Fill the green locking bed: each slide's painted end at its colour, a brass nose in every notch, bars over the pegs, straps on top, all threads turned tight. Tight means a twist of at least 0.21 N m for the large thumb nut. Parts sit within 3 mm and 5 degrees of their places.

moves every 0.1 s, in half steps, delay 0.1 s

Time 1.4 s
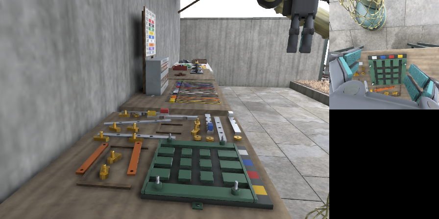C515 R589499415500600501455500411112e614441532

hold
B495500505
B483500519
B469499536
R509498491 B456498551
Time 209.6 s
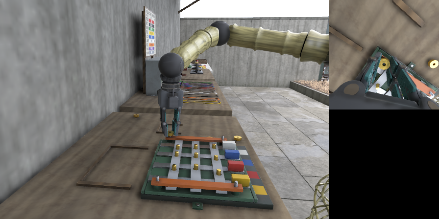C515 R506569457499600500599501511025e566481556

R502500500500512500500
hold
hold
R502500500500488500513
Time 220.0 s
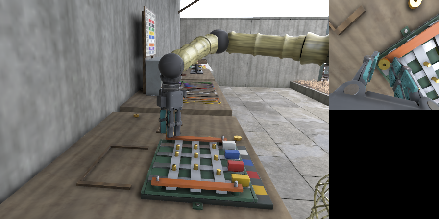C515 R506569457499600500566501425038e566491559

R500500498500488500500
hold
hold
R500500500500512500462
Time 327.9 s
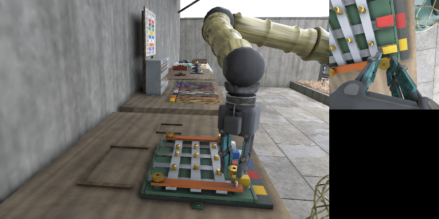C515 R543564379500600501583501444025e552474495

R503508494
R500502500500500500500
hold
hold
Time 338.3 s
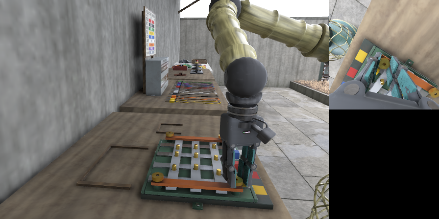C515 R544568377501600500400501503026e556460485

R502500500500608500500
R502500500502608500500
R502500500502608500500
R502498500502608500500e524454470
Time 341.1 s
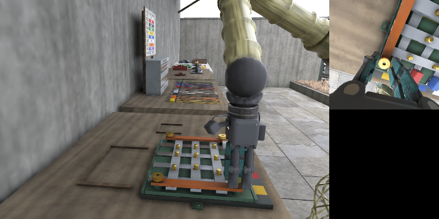C515 R544568377500600500495500600038e563445476

R502500500500392500500
R500500500500392500500
R500500500500394500500
R500500500498394498500
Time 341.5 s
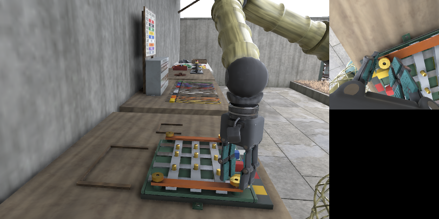C515 R544568377500600501424500565038e558455482

R500500500498396498500
R500502502500396500500
R502502500500398500500e493522509
R502500498500398500500
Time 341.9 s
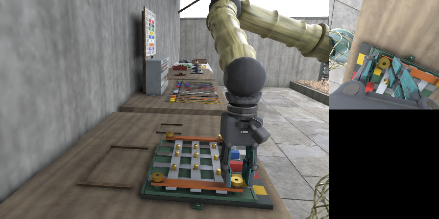C515 R544568378501600501400501491038e555463486

R500498498498396500500
R500500500498398500500
R500500500500398500500
R500502500500398500500
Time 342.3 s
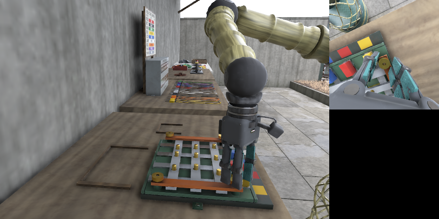C515 R544568377501600500435501424038e553468489

R500500498498398500500
R500500502500398500500
R502500502500396500500
R502500498498396500500
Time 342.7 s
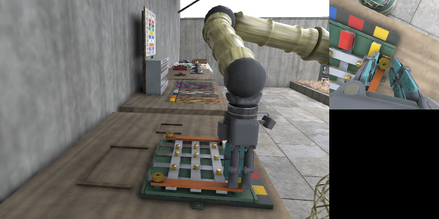C515 R544568377501600501507501400038e552474491

R500500498498398500500
R500500500500398500500
R500500502500398500500
R500500500500410500500
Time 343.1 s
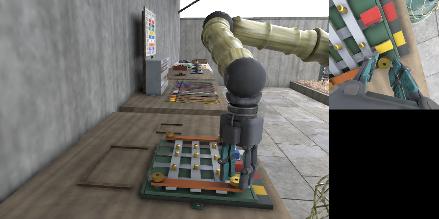C515 R544568377501600500575500434038e551478492

R500500500500448500500
hold
hold
R502498498500514502462
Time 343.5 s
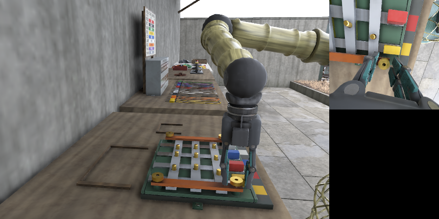C515 R544568377501600501596499471038e550480493

R500500498500532502500
R500500500500560500500
R500500502500588500500
R502500502500602500500
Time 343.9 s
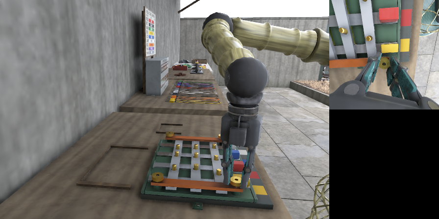C515 R544568377500600501585500448026e551479492

R502500502500604500500
R502500502502604500500
R502500502502604498500
R502500502502604498500
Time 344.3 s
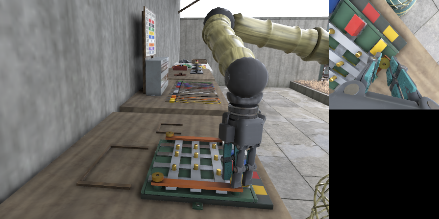C515 R544568377500600500525500403025e552474491

R502500502502604500500
R502500502502602500500
R502500502502602500500
R502500502502604500500
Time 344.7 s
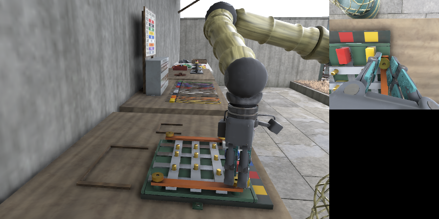C515 R544568377500600500451500413025e553470489

R502500502502604500500
R502500502502604498500
R502500502502604498500
R502500500502604500500
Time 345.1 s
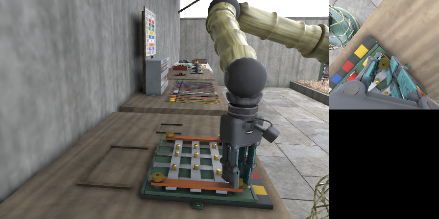C515 R544568377501600500404501473025e554464487

R502500500502604500500
R502500500502606500500
R502500500502606500500
R502500500502608500500
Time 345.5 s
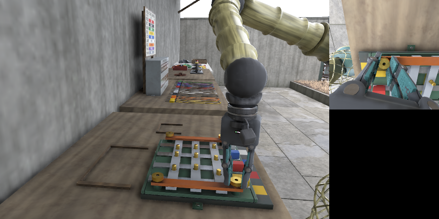C515 R544569377501600500413501549025e557457483

R502500500502608500500
R502500500502608500500
R502500500502606500500
R502500500502608500500
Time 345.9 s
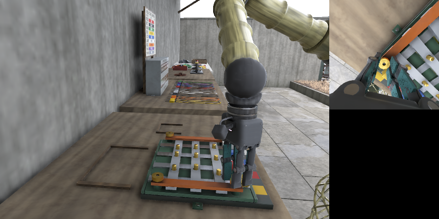C515 R544569377501600500476500597025e561449478

R502500500502610500500e533450457
R502500500502612500500
R502500500502616500500
R502500500504618500500
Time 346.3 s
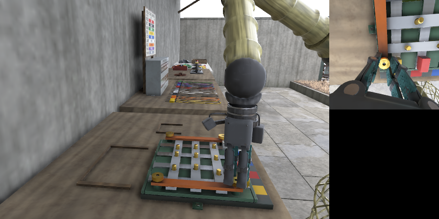C515 R544569377501600499555500583025e567439470

R502500500504618500500
R502500500502604500500
R502500500502558500500
R502500500502518500500
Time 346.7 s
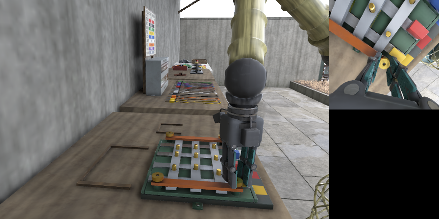C515 R544569377501600500599499513025e576430459

hold
hold
R502500500500486500513
R502500500500466500500
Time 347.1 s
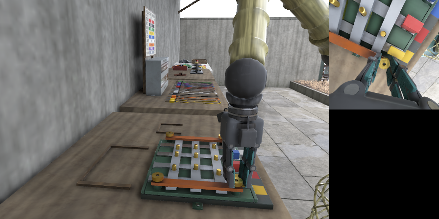C515 R544569377501600500600499505025e577429458

R502500500500430500500e474522530
R500500500500398500500
R498500500498384500500
R498500500498382500500
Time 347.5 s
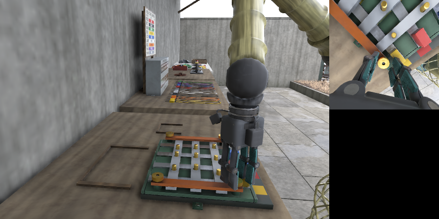C515 R544569377500600501586499551038e572434464

R500500500500384500500
R502500500500388500500e471544537
R500500500498390500500
R500500500498392500500
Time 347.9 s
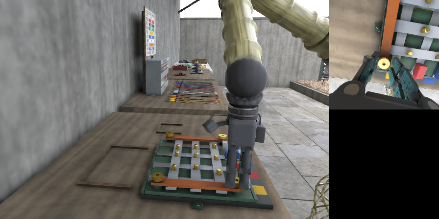C515 R544569377501600501516499599038e563444474

R500500500500392500500
R500500500500392500500
R502500498500392500500
R500500500500394500500
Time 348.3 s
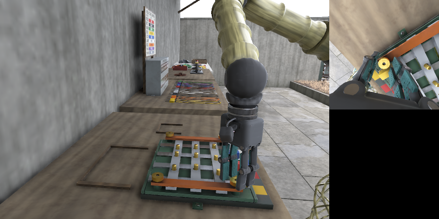C515 R544569377501600500438500579038e558454481

R500500502500394500500
R502500500498396500500
R500500500498398500500
R500500500500396500500
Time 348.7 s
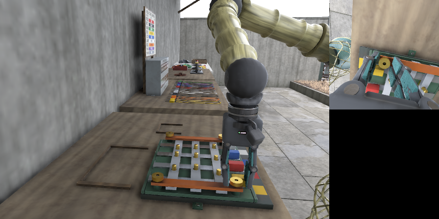C515 R544569377500600500401500511038e555462486

R500500498500396500500
R500502500500398500500
R500500500500398500500
R502500500500398500500
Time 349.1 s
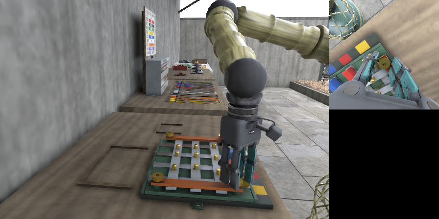C515 R544569377500600500422501438038e553469489

R502500498500398500500
R500502500500398500500
R500500500500396500500
R500498500498396500500
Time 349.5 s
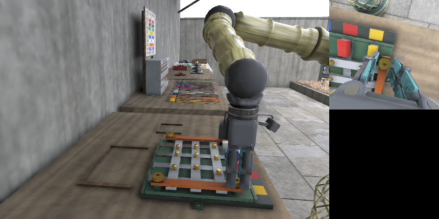C515 R544569377500600501488501401038e552474491

R502500500500398500500
R500500500500398500500
R500500500500398500500
R500500500500398500500
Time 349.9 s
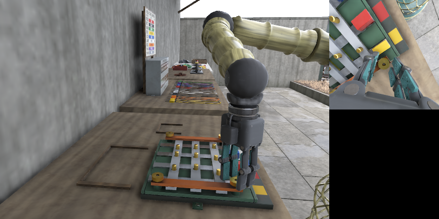C515 R544569377500600501561500421038e551478492

R500500500498410500500
R500500500500448500500
R502500500500484500500
hold
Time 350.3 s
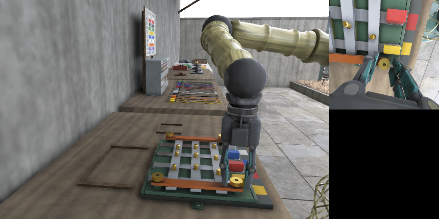C515 R544569377500600500595500470038e550481493

hold
R500500500500512500462
R500500500500528500500
R500500500500558500500
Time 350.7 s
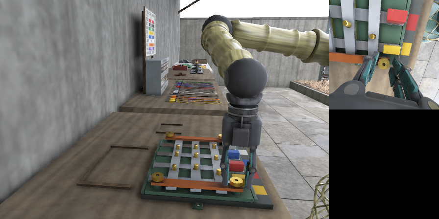C515 R544569377500600500595500468038e550481493

R500498500502586500500
R500498500502600500500
R500500500500602500500
R500500500500602500500
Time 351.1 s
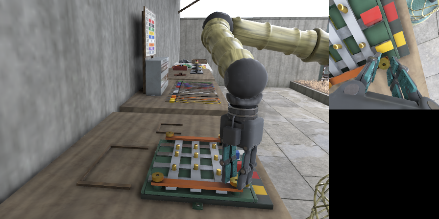C515 R544569377501600501554500416027e551477492

R500500500502602500500
R500500500502602500500
R500500500502602500500
R500500502502604500500
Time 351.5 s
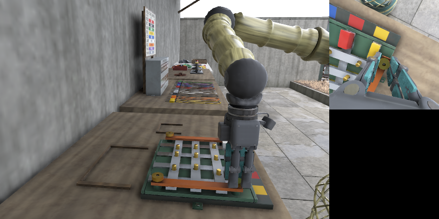C515 R544569377501600500490500401027e552474490

R500500502502604500500
R500500502502602500500
R500500502502602500500
R500500502504602500500
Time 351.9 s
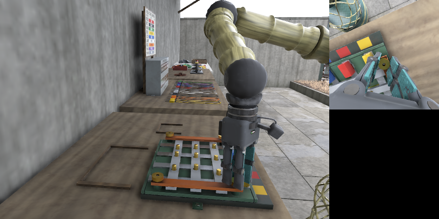C515 R544569377501600500423500436027e553468489

R500500502504602500500
R500498502502604500500
R502498502502606500500
R502498502502608500500
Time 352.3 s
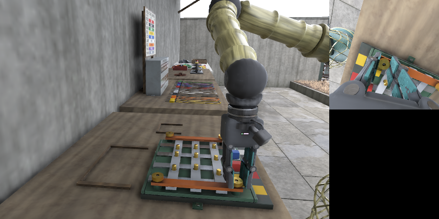C515 R544569377501600500400501509027e555462486

R502498502502608500500
R502498502502606500500
R502498502502606500500
R504498502502608500500
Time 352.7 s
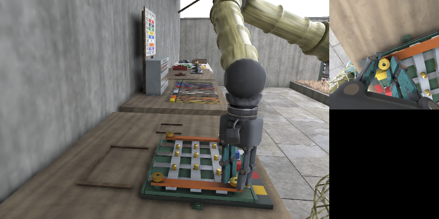C515 R543569377500600500438500578027e558455482

R504498502502608500500
R504498502502608500500
R504498500502608498500e529452461
R504498500502612498500
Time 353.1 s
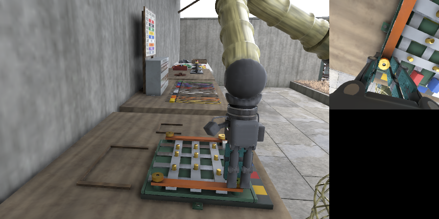C515 R543569377500600500514500599027e562446476

R504498500502616500500
R504498498502616500500
R504498498502616500500
R502498498502600500500
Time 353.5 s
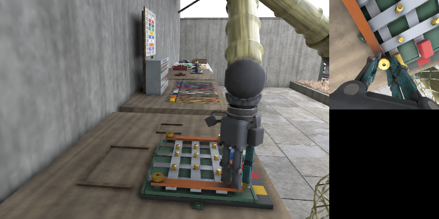C515 R543569377500600500584500554027e570436467

R502498498502554500500
hold
hold
R502498498500488500511
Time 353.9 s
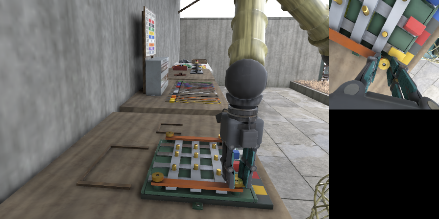C515 R544569377500600501599500510027e575431460

R502498498500472500500
R502500498498438500500
R500500500498408498500e466536545
R498500502500394498500
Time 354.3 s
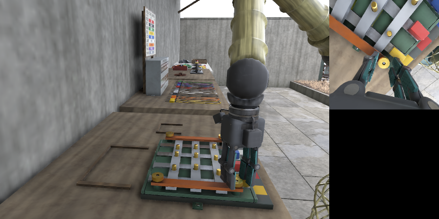C515 R544569377500600500594500534038e572433463

R500500500500392500500
R502500500498392500500
R500500500498390500500
R498502502498390500500
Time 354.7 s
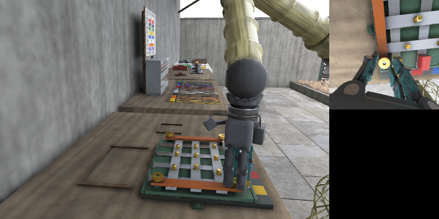C515 R544569377501600500540499592038e564443473

R500502500500392500500
R502500500500392500500e482536524
R502500500500392500500
R500500500498394500500
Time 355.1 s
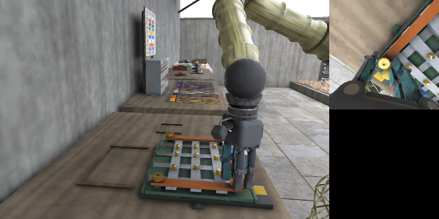C515 R544569377501600501460500592038e559452480

R500500500498396500500
R500500500500396500500
R502500500500396500500
R500500500500396500500
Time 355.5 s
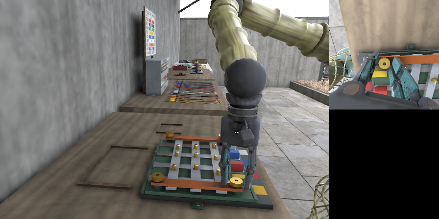C515 R544569377501600501406500535038e556461485

R500500500500398500500
R500500498498428500500
R500502500500470500500
R502500500500494500500
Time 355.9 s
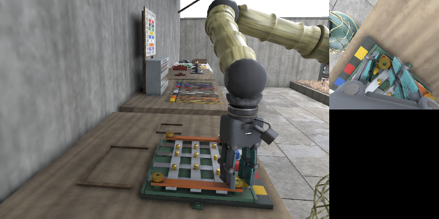C515 R544569377501600501405501467038e554467488

hold
R500498500500500500462
R500498500500508500500
R500500500500522500500
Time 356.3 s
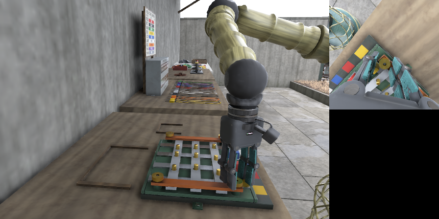C515 R544569377501600501406501465029e554467488

R502500500500550500500
R502500500500580500500
R502500500502600500500
R502500500502606500500
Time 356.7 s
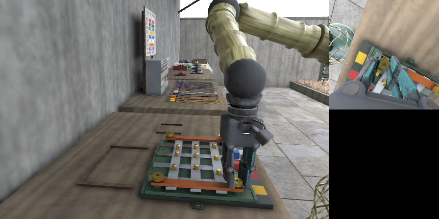C515 R544569377500600500400500500025e554464487

R502500500502606500500e514460479
R502500500500608500500
R502500500502608500500
R502500500502608500500
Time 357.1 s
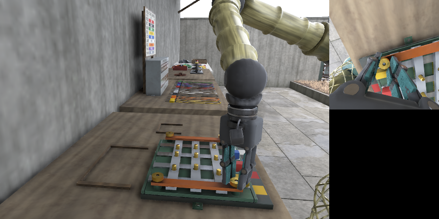C515 R544569377501600500431500572025e557456483

R502500500502606500500
R502500500502606500500
R502500500502608500500e527454464
R502500500502594500500
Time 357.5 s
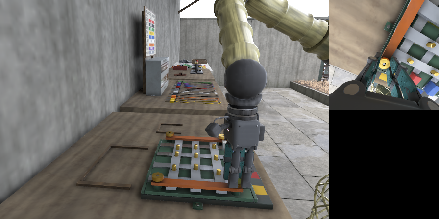C515 R544569377501600500505500600025e561448477

R502500500502572500500
R502500500500552500500
R502500500500538500500
R502500500500524500500
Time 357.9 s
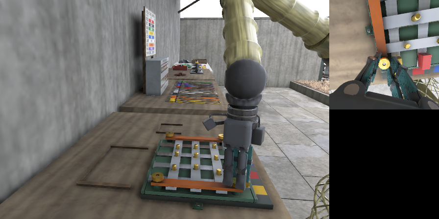C515 R544569377501600500556500583027e565441472

R502500500500514500500
hold
hold
R502500500500504500540
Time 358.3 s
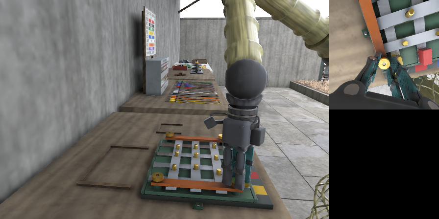C515 R544569377500600500564500577027e566440471

R502500500500504500540
R502498500500502500540
R500498500500502500520
hold
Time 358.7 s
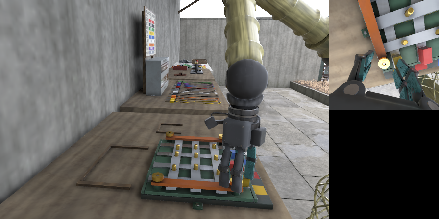C515 R544569377500600500565500576068e567440470

hold
R500496500
R500480500
R500460500
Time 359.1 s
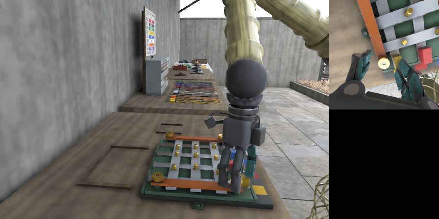C515 R544569377500600500566500576070e567440471

R502436502
R506420505
R517412515
R530418526
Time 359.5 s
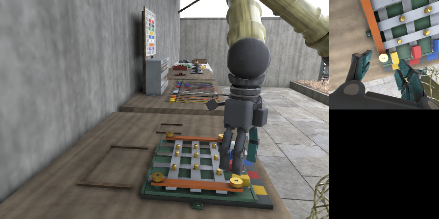C515 R544556378500600500566500575070e570433475

R545446540
R556478550
R552494544
R539498533
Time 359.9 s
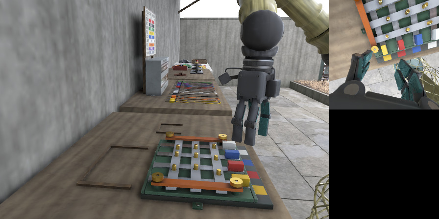C515 R554544386500600500566500576070e576422485

R522502518502500498500
hold
hold
hold
